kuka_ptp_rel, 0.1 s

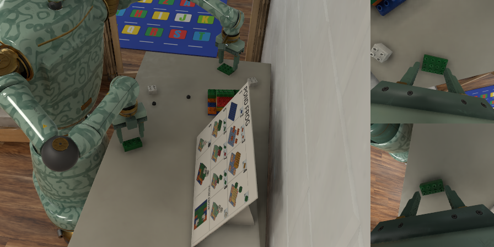R joints 90 25 -91 121 -142 112 99, 396 -57 790, 0 -1 -100, 63 78 0, 61. L joints 84 73 -81 88 113 -95 -59, 509 486 774, 1 0 -100, -98 21 -1, 62. Torso joints 200. Base. Camera 999 -776 1790, -34 61 -71, 88 48 0

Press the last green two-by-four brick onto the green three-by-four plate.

L: PTP_REL {A1 -0.52, A2 -0.02, A3 -0.07, A4 -0.05, A5 -0.45, A6 0.76, A7 -0.31}
